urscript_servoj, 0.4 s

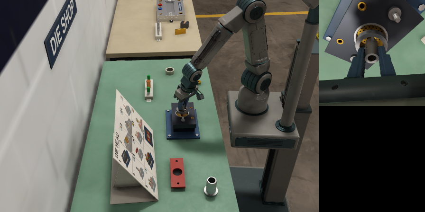R joints -39 9 -18 136 -20 31 81, 406 90 121, 19 -16 -97, 68 73 1, 21. Torso joints 538. Base. Camera 365 1414 1155, 9 -78 -62, -100 -9 -3
servoj([-0.6845, 0.1536, -0.3117, 2.3672, -0.3442, 0.5395, 1.4149])
rq_move(206)
set_torso([0.538])
set_base([0.000, 0.000, 0.0000])

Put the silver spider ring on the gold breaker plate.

servoj([-0.6830, 0.1675, -0.3125, 2.3740, -0.3470, 0.5187, 1.4185])
rq_move(255)
